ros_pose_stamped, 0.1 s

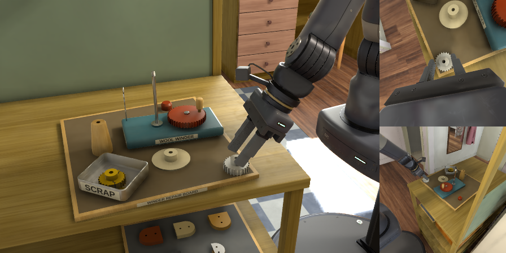R 498 76 48, 54 -14 -83, -24 -97 1, 41. Base. Camera 846 663 499, -34 -80 -50, -92 40 -2
pose: {position: {x: 0.4984, y: 0.0759, z: 0.0480}, orientation: {x: 0.950, y: -0.112, z: 0.288, w: 0.040}}
gripper: {position: 0.0413}
base: {forward: 0.0000, left: 0.0000, turn_left: 0.000}

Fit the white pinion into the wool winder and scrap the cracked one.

pose: {position: {x: 0.4980, y: 0.0763, z: 0.0405}, orientation: {x: 0.950, y: -0.112, z: 0.288, w: 0.040}}
base: {forward: -0.0002, left: -0.0002, turn_left: 0.000}
